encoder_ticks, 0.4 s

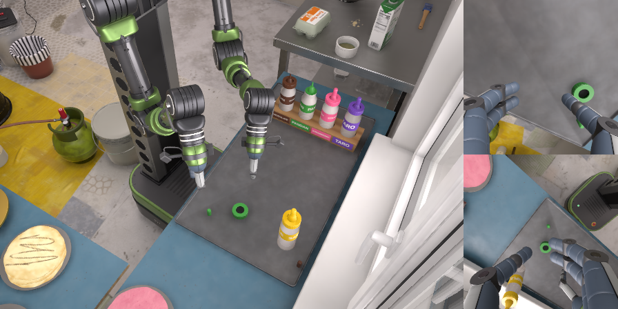R joints 16 11 133 -15 -106 -166, 463 -360 263, 0 0 -100, -77 64 0, 24, tips 0 -21 145, 12 20 146, -12 20 147. L joints -38 20 91 14 -74 159, 504 -145 118, -1 1 -100, 50 -87 -1, 61, tips 0 39 145, 12 -39 146, -12 -39 146. Torso joints 634. Base. Camera 885 -777 1137, -36 49 -79, 81 59 -1
2230,2169,3563,1872,846,164,24,0,-21,145,12,20,146,-12,20,147,1615,2272,3089,2212,1201,3856,61,0,39,145,12,-39,146,-12,-39,146,634,0,0,2048

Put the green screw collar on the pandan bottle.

2230,2169,3564,1872,846,164,24,0,-21,145,12,20,146,-12,21,146,1553,2424,2767,2256,1363,3759,61,0,40,145,12,-39,146,-12,-39,146,634,0,0,2048
